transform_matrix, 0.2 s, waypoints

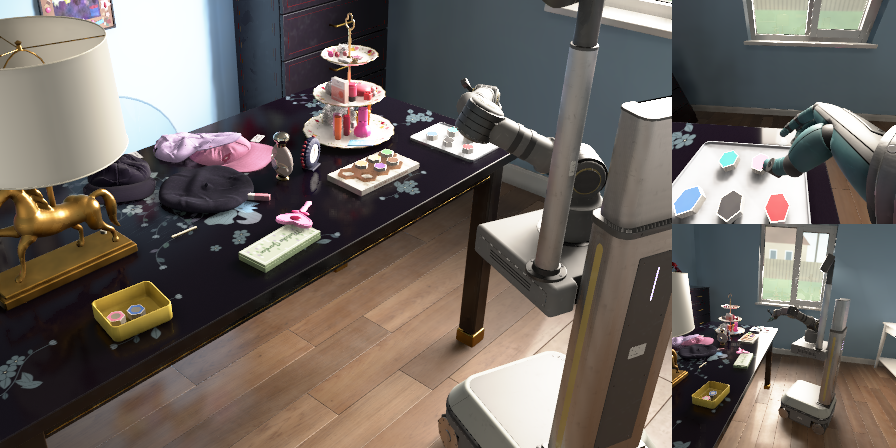R 573 -70 101, 68 7 -73, 10 -100 0, 25, tips 12 13 105, 13 65 106, 5 36 63. Base. Camera -1158 1153 988, 78 -35 -52, -41 -91 0
matrix: 0.724 0.099 0.683 0.573 0.072 -0.995 0.069 -0.070 0.686 -0.001 -0.727 0.101; gripper: 0.025; thumb: 0.012 0.013 0.105; index: 0.013 0.065 0.106; middle: 0.005 0.036 0.063
base: 0.000 0.000 0.000

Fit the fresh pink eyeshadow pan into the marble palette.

matrix: 0.728 0.103 0.678 0.583 0.076 -0.995 0.069 -0.078 0.681 0.001 -0.732 0.055; gripper: 0.026; index: 0.013 0.064 0.106; middle: 0.005 0.036 0.062
base: 0.000 0.000 -0.001
